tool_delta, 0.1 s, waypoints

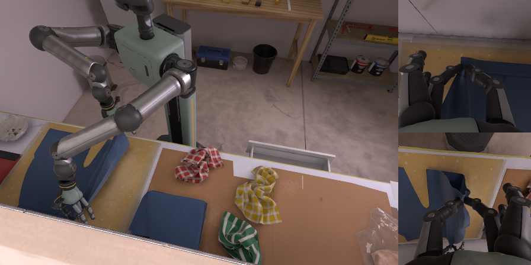R -384 952 754, 9 100 -4, 99 -9 -7, 0, tips 0 -13 144, 23 78 145, 0 5 147, -23 78 145. L -524 1043 352, -5 85 -53, -98 7 21, 2, tips 0 11 145, 23 -78 145, 0 -9 148, -23 -78 145. Base. Camera 1979, 0 79 61, 100 -1 0

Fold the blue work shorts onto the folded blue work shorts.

R500502500t500523488i500500500m500466476r500500500 L500498500500500500498t500476487i500500500m500537476r500500500 B513475500
